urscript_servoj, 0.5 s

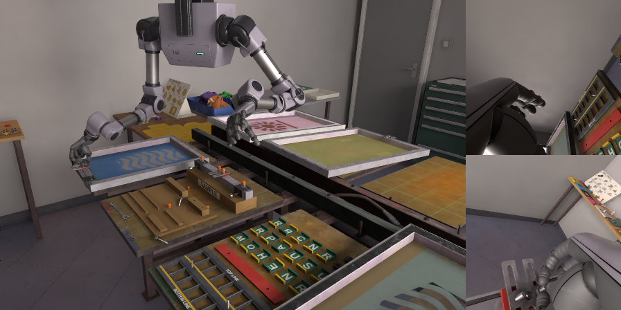R joints -8 6 92 -30 -78 83, 372 -405 38, 0 2 -100, 23 -97 -2, 0, tips 15 36 108, 22 56 109, 5 44 67, -11 40 59, -27 38 55. L joints -24 35 132 -11 -51 4, 427 414 282, 42 53 -74, -90 36 -26, 96, tips 15 12 123, 26 -105 124, 5 -106 125, -16 -106 122, -40 -102 103. Torso joints 707. Base. Camera 1434 855 668, -84 -40 -36, -43 90 0
servoj([-0.1320, 0.1014, 1.6135, -0.5230, -1.3611, 1.4423]) # right
rq_move(255) # right
set_thumb([0.015, 0.036, 0.108]) # right
set_index([0.022, 0.056, 0.109]) # right
set_middle([0.005, 0.044, 0.067]) # right
set_ring([-0.011, 0.040, 0.059]) # right
set_little([-0.027, 0.038, 0.055]) # right
servoj([-0.4165, 0.6082, 2.3065, -0.1864, -0.8977, 0.0635]) # left
rq_move(0) # left
set_thumb([0.015, 0.012, 0.123]) # left
set_index([0.026, -0.105, 0.124]) # left
set_middle([0.005, -0.106, 0.125]) # left
set_ring([-0.016, -0.106, 0.122]) # left
set_little([-0.040, -0.102, 0.103]) # left
set_torso([0.707])
set_base([0.000, 0.000, 0.0000])

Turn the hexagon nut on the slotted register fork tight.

servoj([0.0155, 0.0615, 1.4582, -0.5548, -1.6481, 1.8302]) # right
set_thumb([0.017, 0.045, 0.104]) # right
set_index([0.021, 0.049, 0.105]) # right
set_middle([0.005, 0.044, 0.064]) # right
set_ring([-0.012, 0.042, 0.057]) # right
set_little([-0.027, 0.039, 0.052]) # right
servoj([-0.4180, 0.6125, 2.3068, -0.1848, -0.8976, 0.0677]) # left
set_base([0.000, 0.000, -0.0001])
